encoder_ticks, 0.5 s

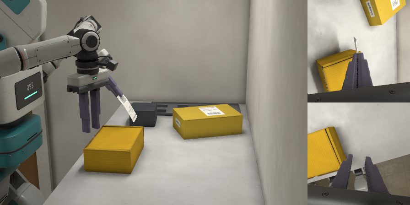R joints 133 41 -111 91 -58 98 -109, 449 -228 986, 0 0 -100, -42 -91 0, 30. L joints 133 34 -98 124 -89 86 1, 446 109 995, 62 3 -78, 78 3 62, 0. Torso joints 203. Base. Camera 856 -1391 1411, -17 94 -28, 98 18 -1
3564,2517,784,3086,1387,3168,807,30,3564,2436,936,3454,1032,3022,2061,0,203,0,0,2048

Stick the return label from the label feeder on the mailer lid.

3564,2518,784,3087,1387,3168,807,30,3555,2157,941,3323,971,3008,2200,4,202,0,0,2048
